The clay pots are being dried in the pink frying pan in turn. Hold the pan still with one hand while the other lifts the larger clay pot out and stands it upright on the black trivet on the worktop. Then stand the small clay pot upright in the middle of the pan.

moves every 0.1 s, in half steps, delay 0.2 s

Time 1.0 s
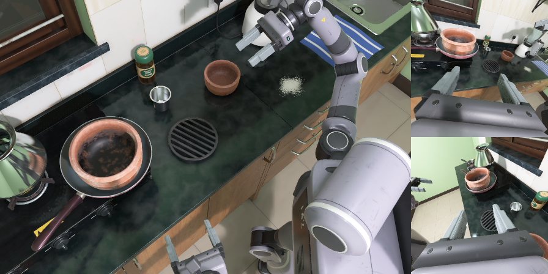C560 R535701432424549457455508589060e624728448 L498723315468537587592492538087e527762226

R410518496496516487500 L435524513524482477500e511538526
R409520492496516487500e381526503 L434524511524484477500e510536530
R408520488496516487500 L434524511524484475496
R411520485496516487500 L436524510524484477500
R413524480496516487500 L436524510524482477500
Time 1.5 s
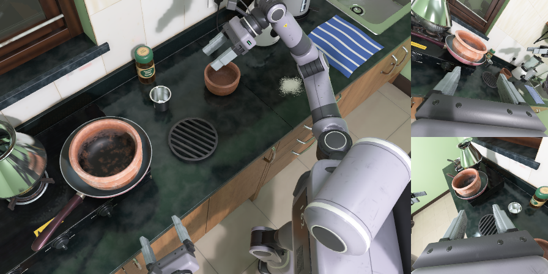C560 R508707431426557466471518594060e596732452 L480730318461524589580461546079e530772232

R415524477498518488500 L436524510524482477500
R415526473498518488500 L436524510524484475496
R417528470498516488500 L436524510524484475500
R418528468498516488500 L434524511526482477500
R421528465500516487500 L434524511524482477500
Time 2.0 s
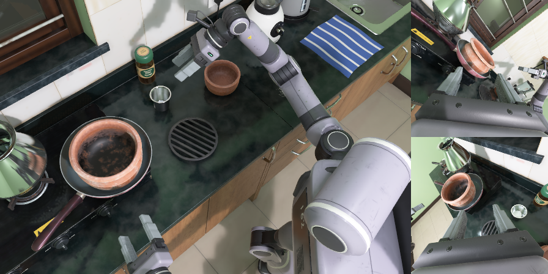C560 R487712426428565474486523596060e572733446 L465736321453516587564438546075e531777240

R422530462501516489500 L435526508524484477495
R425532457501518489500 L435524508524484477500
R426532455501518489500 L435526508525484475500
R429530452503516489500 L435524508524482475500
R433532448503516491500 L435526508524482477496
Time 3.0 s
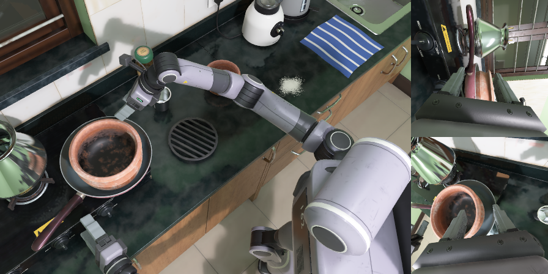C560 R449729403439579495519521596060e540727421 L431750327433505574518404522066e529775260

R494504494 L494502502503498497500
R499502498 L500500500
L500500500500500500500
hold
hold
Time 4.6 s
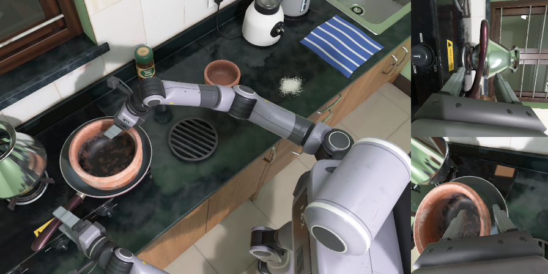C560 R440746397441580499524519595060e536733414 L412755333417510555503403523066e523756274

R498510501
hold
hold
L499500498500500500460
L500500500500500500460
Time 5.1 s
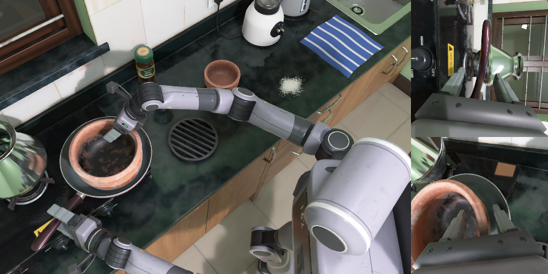C560 R439751398441580499524519595060e536735414 L409756334413513548500403525066e522746279

L500500500500500500460
hold
L500500500500500500460
L500500500500500500474
hold
hold
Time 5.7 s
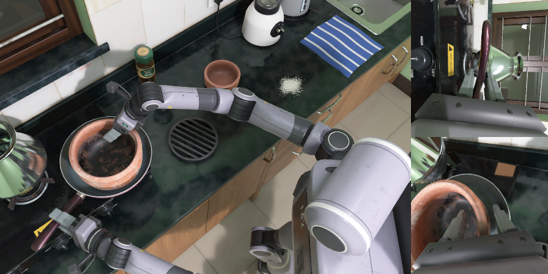C560 R439750398440580499524519595060e536735414 L409756334413513548500403525026e522746279

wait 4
R500500500500500500460
R500500500500500500460
R500500500500500500460
hold
hold
R499500498500500500466
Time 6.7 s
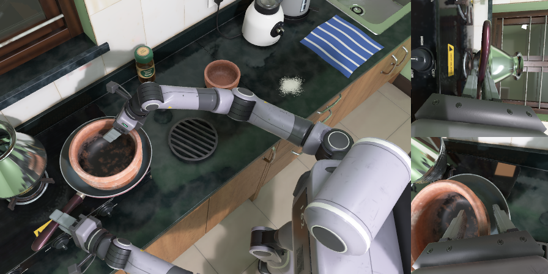C560 R439750398440580499524519595060e536735414 L409756334413513548500403525016e522746279

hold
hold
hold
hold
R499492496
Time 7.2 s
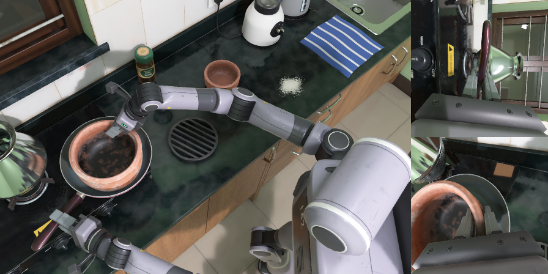C560 R439751398441581500524518595025e536734414 L409756334413512548500403525016e522746279

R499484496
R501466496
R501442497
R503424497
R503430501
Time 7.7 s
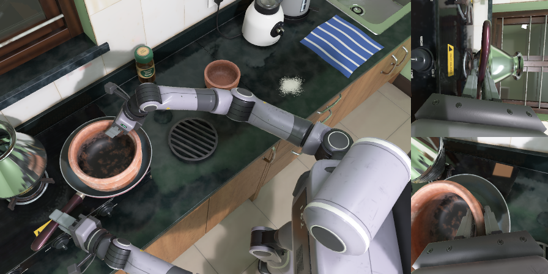C560 R438749398442581502524516596024e535733413 L408756335413512548500403525016e522746279

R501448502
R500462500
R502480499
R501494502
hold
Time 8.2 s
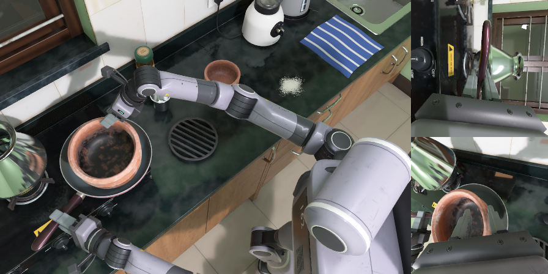C560 R438733397440580499524519595037e534723409 L409756334413513548500403525016e522746279

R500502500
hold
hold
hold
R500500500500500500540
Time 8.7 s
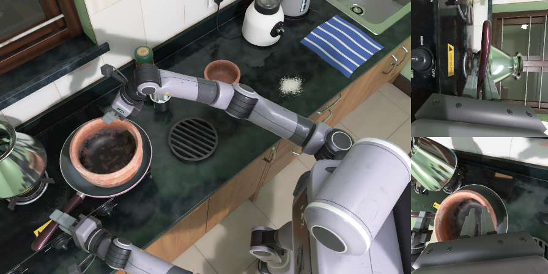C560 R439732397440580499524519595000e534723409 L409756334413512548500403525016e522746279

R500500500500500500540
R500500500500500500540
R500500500500500500540
R500500500500500500520
hold
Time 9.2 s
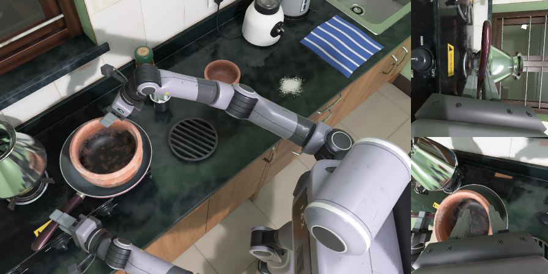C560 R439732397441580499524519595040e534723409 L409756334413512548500403525016e522746279

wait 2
R500504500
R501510502
R500524506
R501540508
R501550508
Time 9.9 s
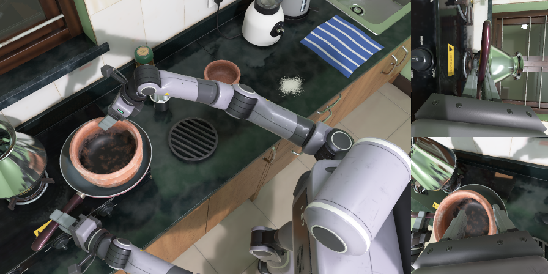C560 R438733397440580499524519595060e534723409 L409756334413512548500403525016e522746279

R500552506
R499548504
R499542503
R501532502
R500522500
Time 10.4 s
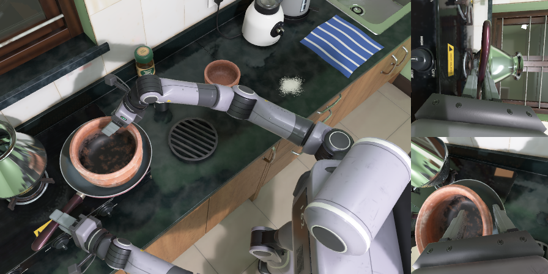C560 R438745399440580499524519595060e535731414 L409756334413512548500403525016e522746279

R499512498
hold
hold
R502498499500500500460
R502498499500500500460
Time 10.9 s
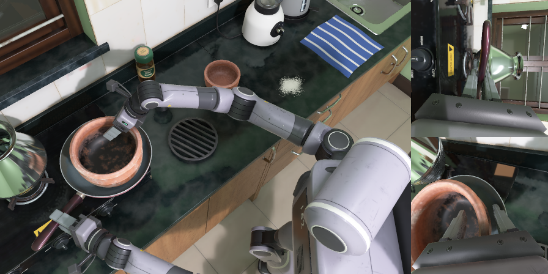C560 R438751399440580499524519595060e536734415 L409756334413512548500403525016e522746279

R500500500500500500460
R500500500500500500460
R499498496500500500474
hold
hold
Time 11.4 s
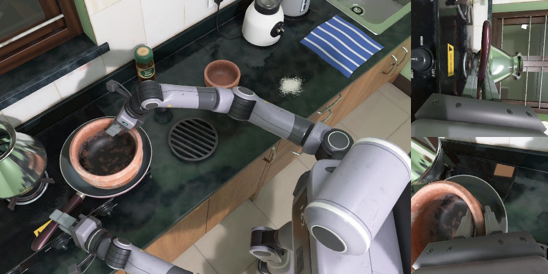C560 R438751400441580500524518595025e536734415 L409756334413512548500403525016e522746279

hold
hold
hold
R499496498
R499488498
R501476497
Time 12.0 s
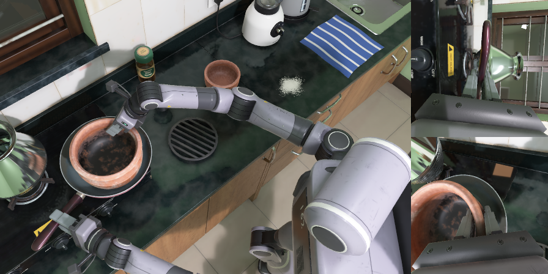C560 R438751400441581501524517596025e536734415 L409756334413512548500403525016e522746279

R501452497
R501432497
R503418497
R503426497490500503500
R503442497
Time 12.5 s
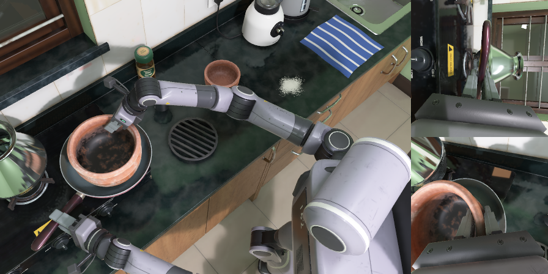C560 R438744400442581502524516596025e535730412 L408756335413512548500403525016e522746279

R504462499
R502478499
hold
hold
R503492497492500502500
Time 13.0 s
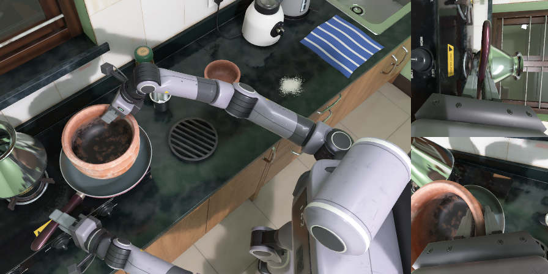C560 R438733400441581500524517595025e534722409 L408756335413512548500403525016e522746279

hold
hold
R502494499492500502500
hold
R509492503
R522492510
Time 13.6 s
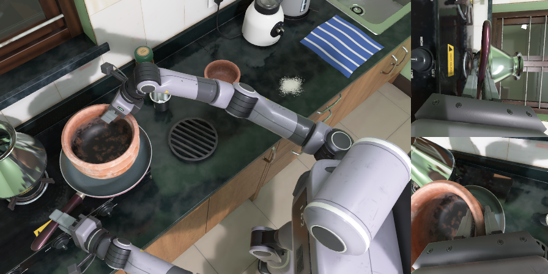C560 R438733400441581500524518595025e534722409 L408756335413512548500403525016e522746279

R543494524492502501500
R567494539492504501500
R586492552494506500500
R596494557494506500500
R599494558494506500500
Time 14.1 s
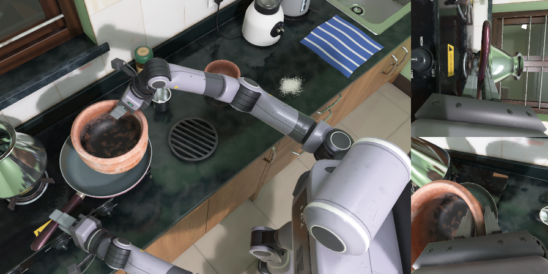C560 R444733403441580500525519595025e539726419 L408756335413512548500403525016e522746279

R598494561494506502500
R597494559494506502500
R597494559494508500500
R596500557494508500500
R592510556
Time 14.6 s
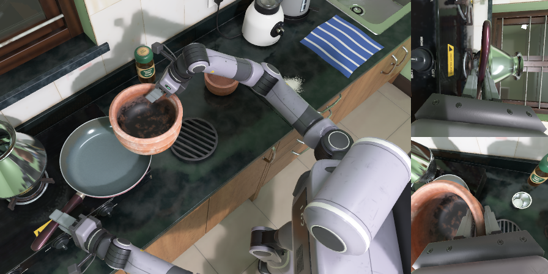C560 R471733420440580503530519593025e558733438 L409756334413512548500403525016e522746279

R584528552494506500500
R576546547
R566562540494506502500
R555572533494504502500
R541578522
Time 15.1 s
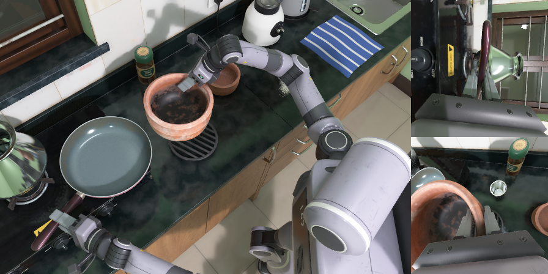C560 R493739435441581506535519592025e583736450 L409756334413512548500403525016e522746279

R525584513
R515586506
R512588504494502502500
R509578503
R507562502
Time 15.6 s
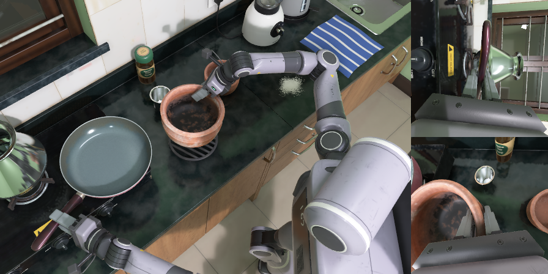C560 R502762441441581507537519591025e604732452 L409756335413512548500403525016e522746279

R504544499
R503530497
R501518497
R501508497
R501502497
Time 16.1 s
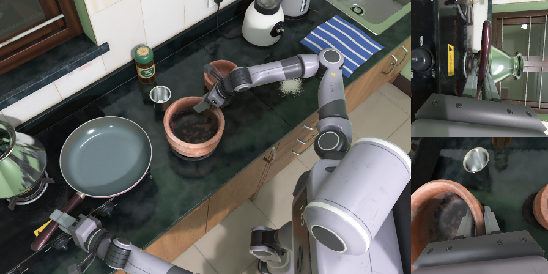C560 R504779442441581508538518591025e607731452 L409756335413512548500403525016e522746279

hold
hold
R499502496500500500536
hold
hold
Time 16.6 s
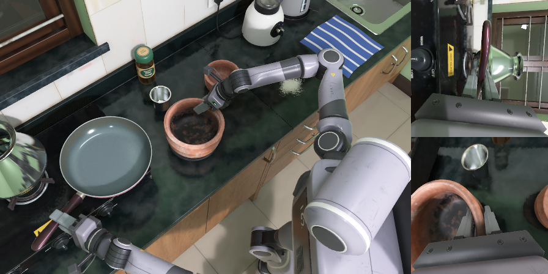C560 R504781442441581507537519591025e607731452 L409756334413512548500403525016e522746279

hold
hold
hold
R504496501
R506482500
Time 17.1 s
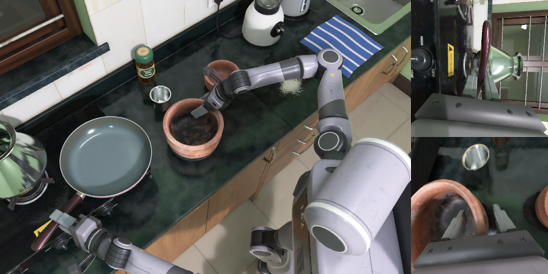C560 R504781441441581508537518591061e607731452 L409756334413512548500403525016e522746279

R512460498
R518436498
R525428506501502502500
R532434521503506501500
R540454544505514503500
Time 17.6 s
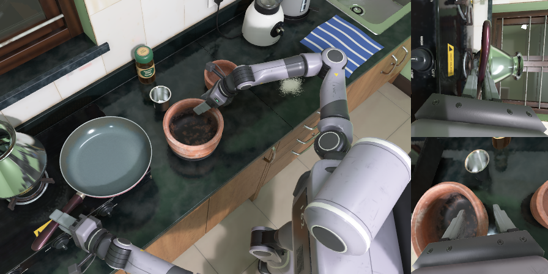C560 R506773441441580507537519591061e610729451 L409756334413512548500403525016e522746279

R545474567506520506500
R550492583507524508500e563474480
R553500590509526508500
R551506591509526508500
R551514591509526508500
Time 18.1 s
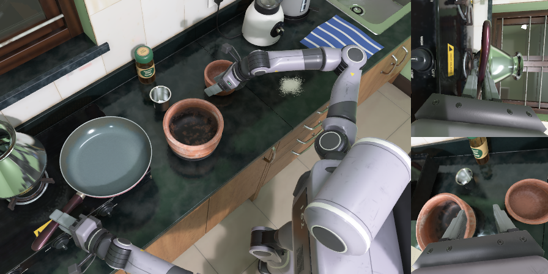C560 R517763454439577519548517586061e622722448 L409756334413512548500403525016e522746279

R549524587509524508500
R551532586508524506500
R548536581508524506500
R546538576508522506500
R537532562506518506500
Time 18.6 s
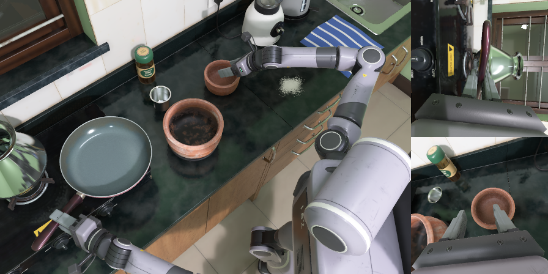C560 R530767478441571538565515574061e633718443 L409756334413512548500403525016e522746279

R527522544506514504500
R514512525
R506504511
hold
hold
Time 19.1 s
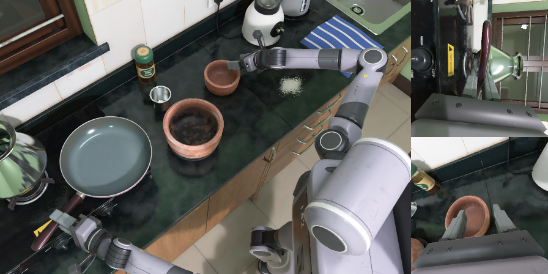C560 R538774492444566550575514565061e635718442 L409756334413512548500403525016e522746279

hold
R499500498
R500502500
R497508505
R495518510
R489534516
R486546521
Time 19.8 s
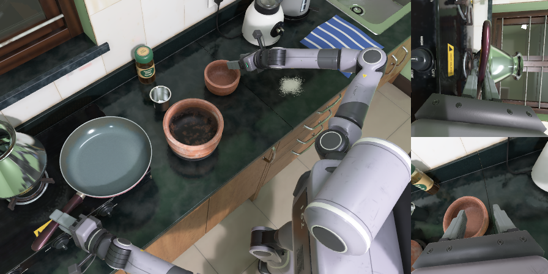C560 R538776493444566550575514565061e635718442 L409756334413512548500403525016e522746279

R483548520
R487542517
R491530511
R494520506500502500500
hold
